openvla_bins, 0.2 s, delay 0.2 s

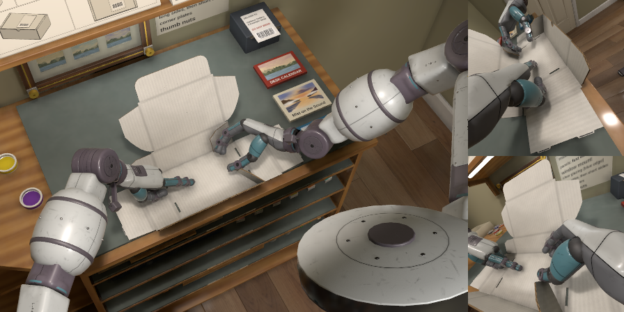R -17 1 1624, -74 62 27, -47 -76 45, 41, tips 21 27 153, 30 88 155, 6 88 154. L -233 121 1606, -12 56 82, -85 36 -38, 0, tips 37 -102 107, 39 -183 112, 7 -50 80. Base. Camera 2261, 3 -52 -85

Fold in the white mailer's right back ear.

132 127 128 128 128 128 87 128 128 128 128 128 128 128 128 128 128 128 128 128 128 128 0 128 128 128 127 128 128 128 128 128 128 128 128
